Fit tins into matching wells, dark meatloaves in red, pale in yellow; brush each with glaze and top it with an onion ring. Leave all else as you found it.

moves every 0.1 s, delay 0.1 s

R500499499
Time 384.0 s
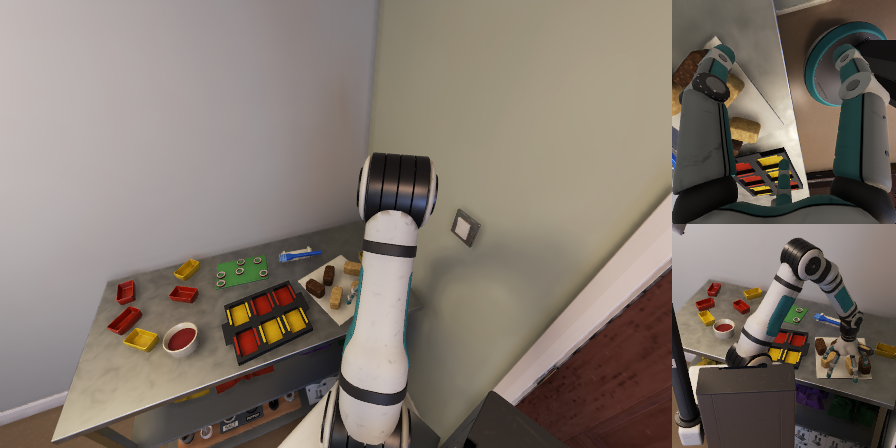C538 R530691388500600500430500429158t500410647i585472647m553573647r447573647l415472647e518548328

hold
Re499502496
R500498499e499505493
Re498507490
Re498509489
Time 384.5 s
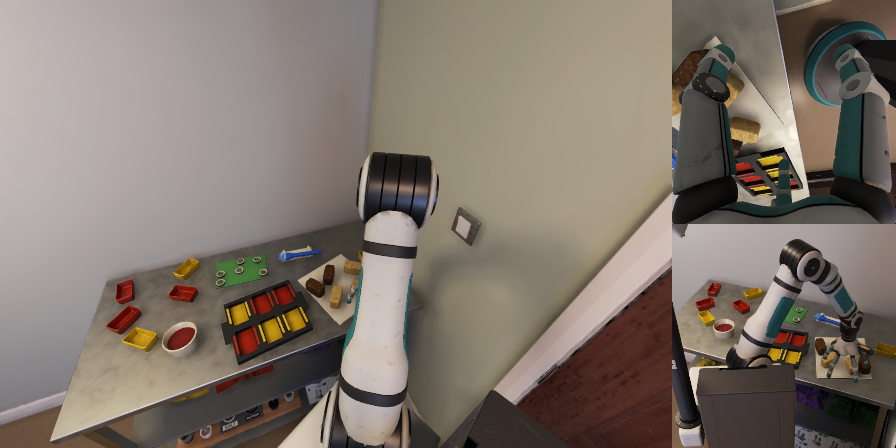C538 R530689388500600500430500429158t500410647i585472647m553573647r447573647l415472647e517547325

Re498511488
Re498511488
R500499500e498511488
R500500500e498510490
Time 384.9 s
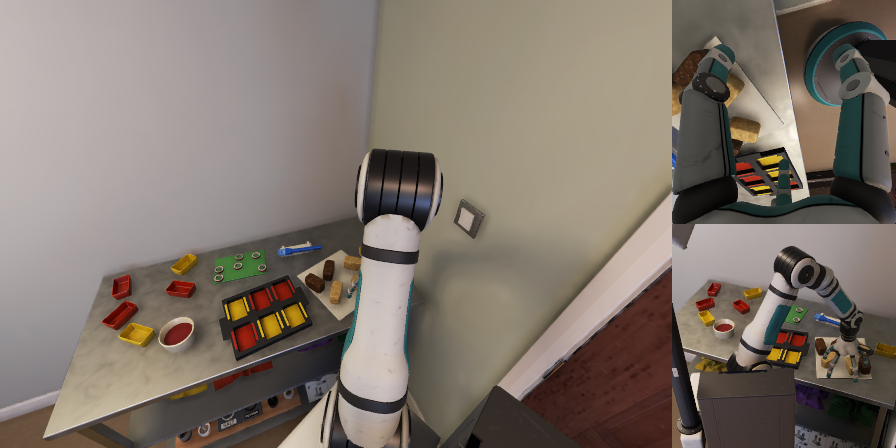C538 R530681388500600500430500429158t500410647i585472647m553573647r447573647l415472647e516544320

Re498509492
hold
hold
hold
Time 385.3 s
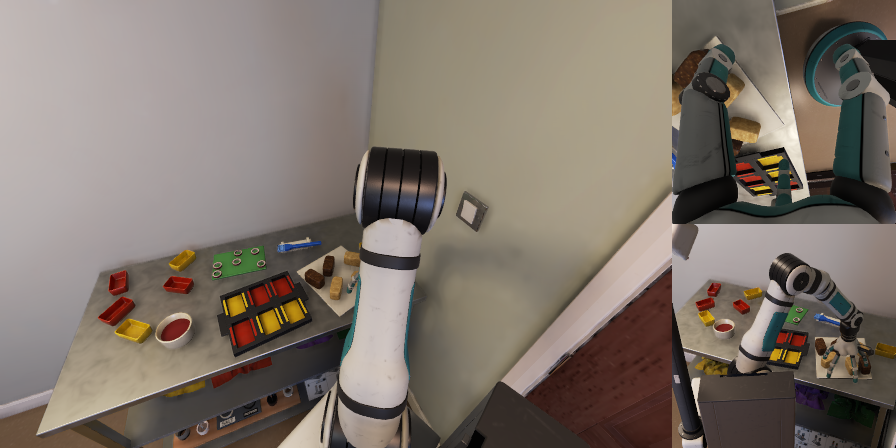C538 R530676388500600500430500429158t500410647i585472647m553573647r447573647l415472647e516541318

hold
hold
hold
B501502499
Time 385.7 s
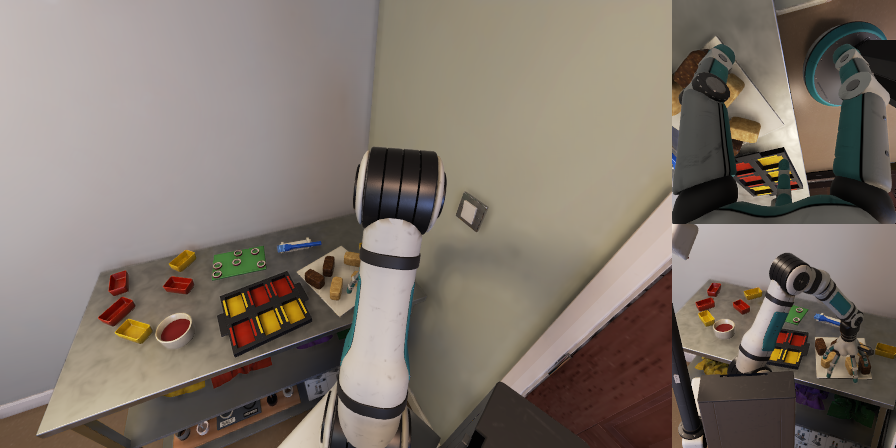C538 R530677388500600500430500429158t500410647i585472647m553573647r447573647l415472647e516542318

B504508495
B509516491
B513524487
B516532483
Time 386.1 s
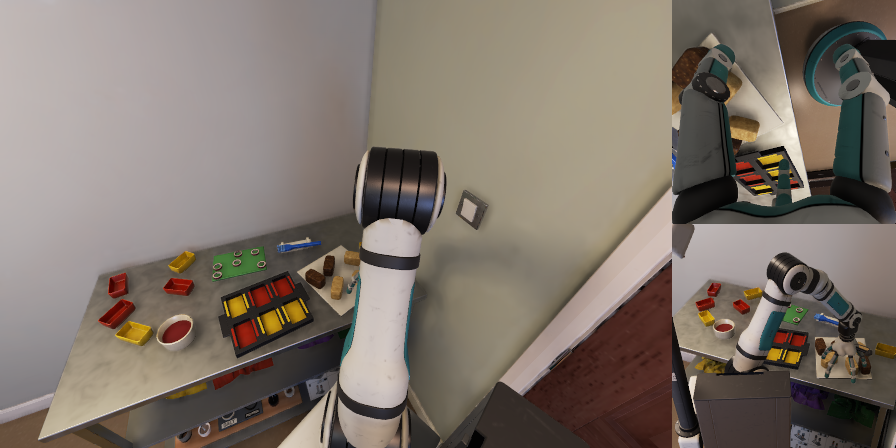C539 R529677388500600500430500429158t500410647i585472647m553573647r447573647l415472647e515542317

B520538479
B523543476
B526548473
B528552470
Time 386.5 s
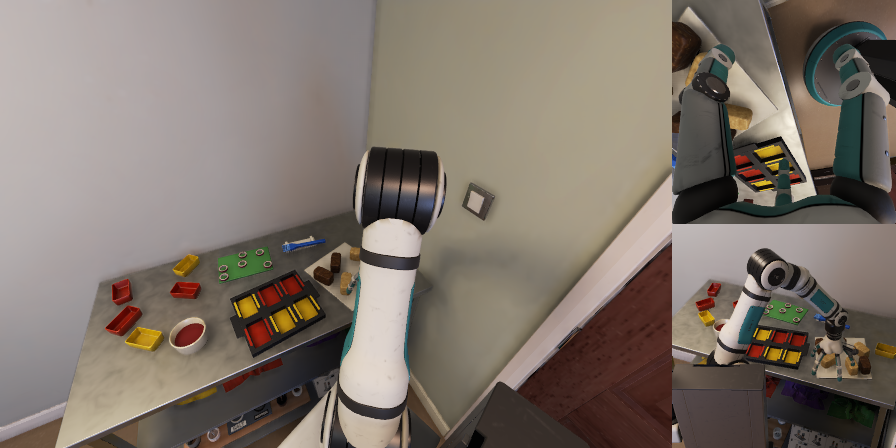C539 R530677388500600500430500429158t500410647i585472647m553573647r447573647l415472647e515542318

B531556468
B532559467
B533561466
B534561465
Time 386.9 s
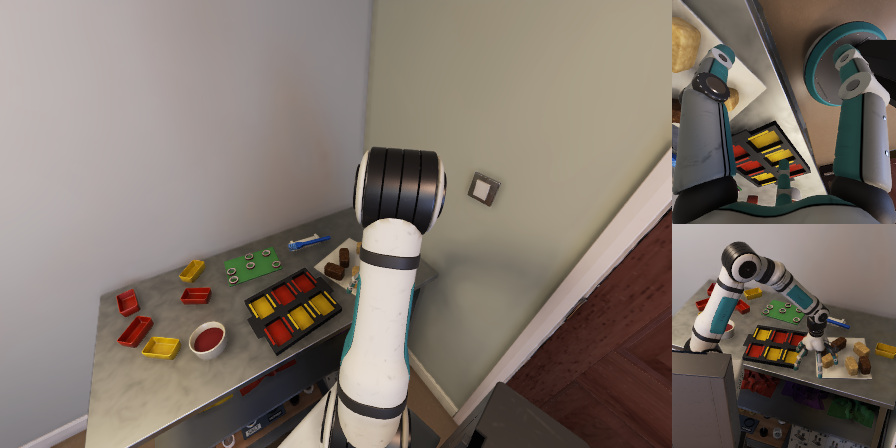C538 R530677388500600500430500429158t500410647i585472647m553573647r447573647l415472647e516542318

B534561465
B533559466
B531557467
B529555469
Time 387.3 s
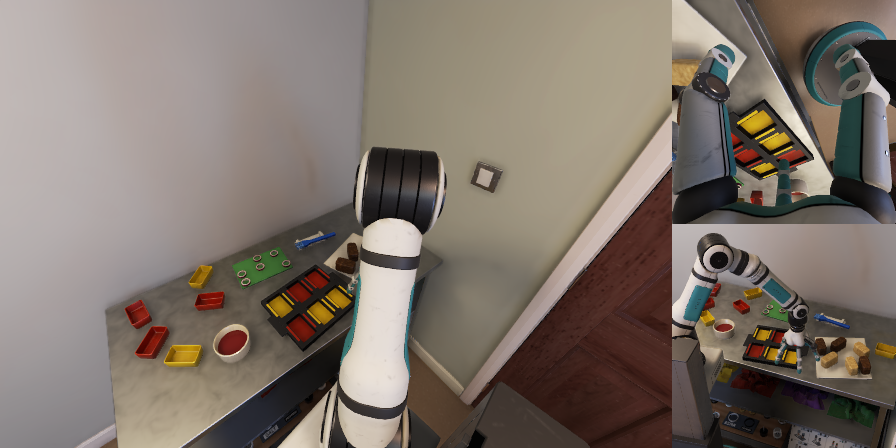C538 R530676388500600500430500429158t500410647i585472647m553573647r447573647l415472647e516542318

B527551471
B525546474
B522541477
B519535480
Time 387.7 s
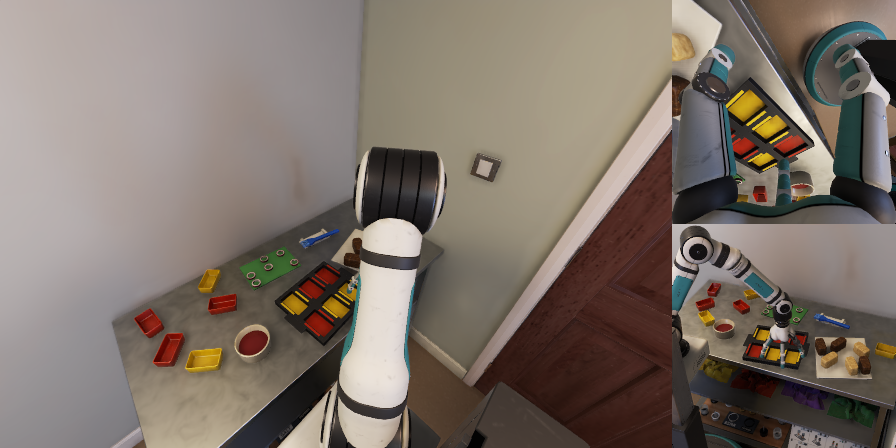C538 R530676388500600500430500429158t500410647i585472647m553573647r447573647l415472647e517542318

B515528484
B511521488
B507514492
B503507496
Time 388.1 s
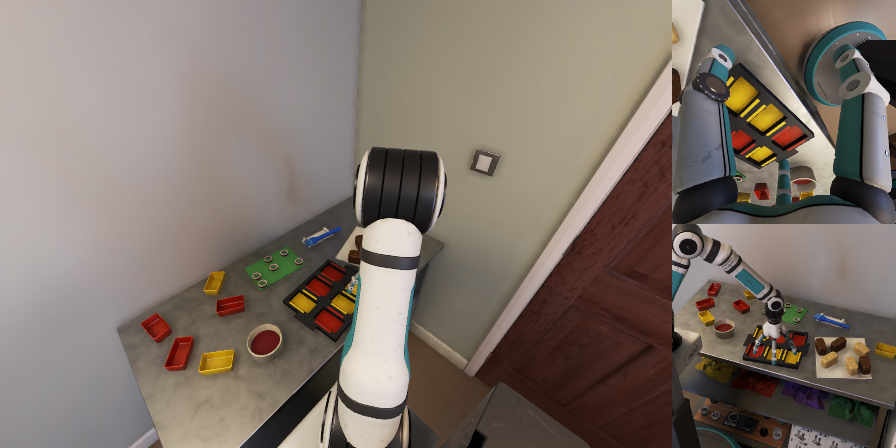C538 R530676388500600500430500429158t500410647i585472647m553573647r447573647l415472647e517542318

hold
hold
hold
hold
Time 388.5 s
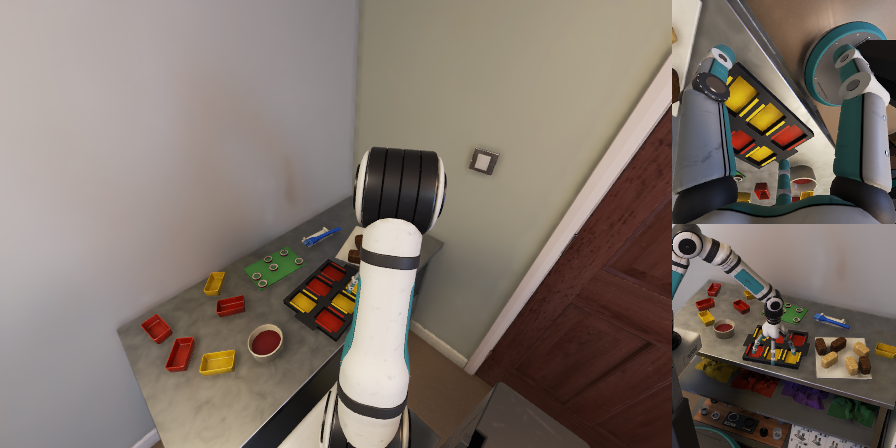C538 R530677388500600500430500429158t500410647i585472647m553573647r447573647l415472647e516542318

hold
Ri501500500l499500500
Ri507498497l493498497
Ri514496493l486496493
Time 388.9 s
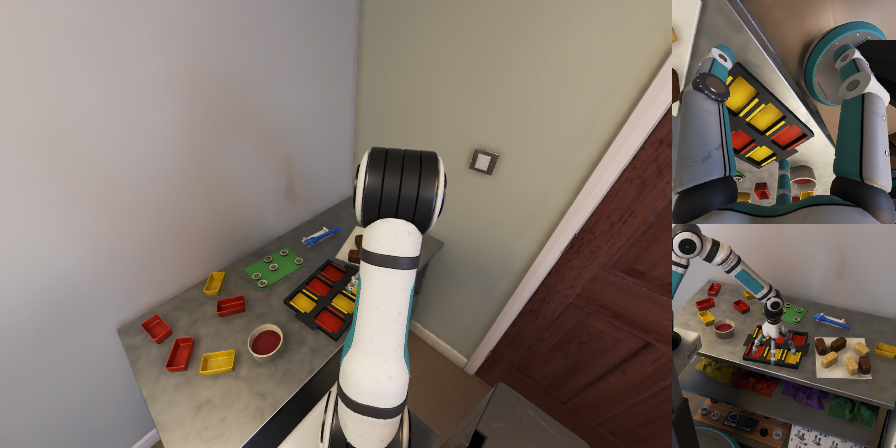C538 R530677388500600500430500429158t500410647i587472646m553573647r447573647l413472646e516542318

Ri523493485l477493485
Ri519494487l481494487
hold
Ri508497494l492497494
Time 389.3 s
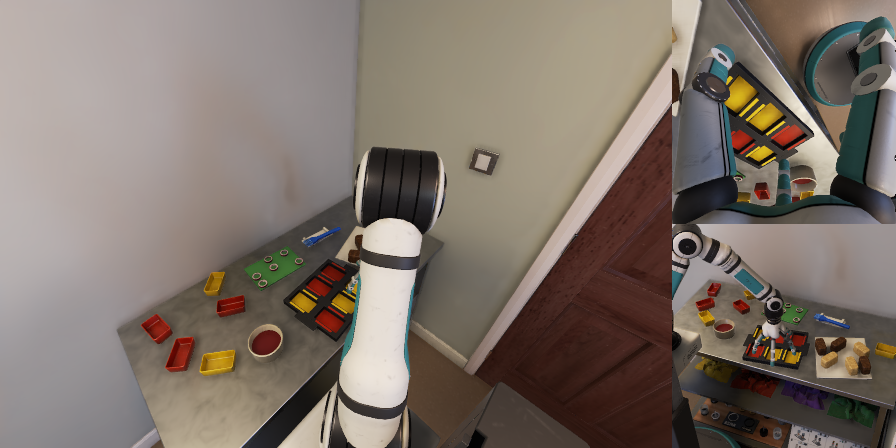C538 R530677388500600500430500429158t500410647i609465633m553573647r447573647l391465633e516542318

hold
hold
R495499499500499500500t500503500m498498500r502498500
R483499500500496500500t500506500m496495500r504495500
R469499500500493500500t500509500m495493500r505493500
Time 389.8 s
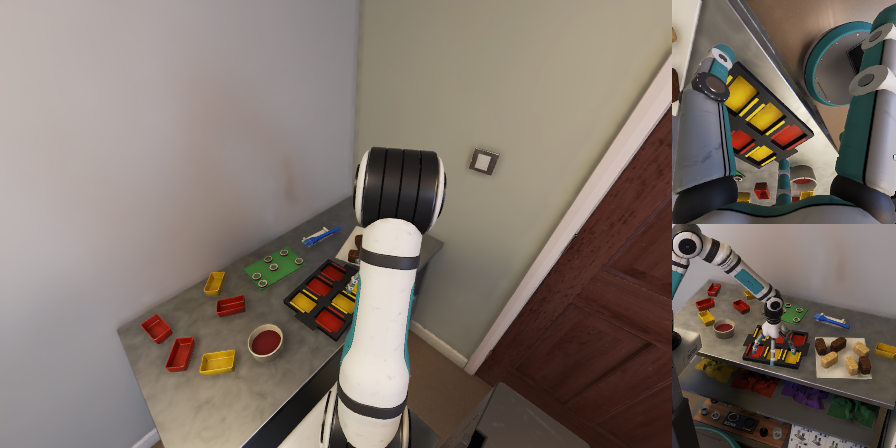C538 R528676388500600500431500428158t500412647i612464630m552571647r448571647l388464630e515542318

R456500500500490500500t500510500m494492500r506492500
R448500500500487500500t500510500m494491500r506491500
R445499500500486500500t500507500m494491500r506491500
R444499500500487501500t500505500m494491500r506491500
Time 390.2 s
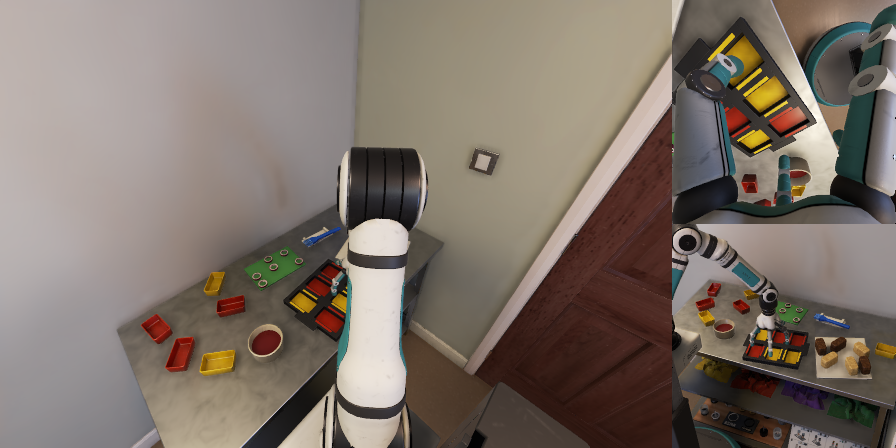C538 R509677389501600500444500417136t500424647i612464630m544561647r456561647l388464630e507541318

R445499500500487501500t500505500m494491500r506491500
R445499501500487501500t500506500m494491500r506491500
R445499501500487501500t500507500m493491500r507491500
R445500500500487501500t500508500m493491500r507491500
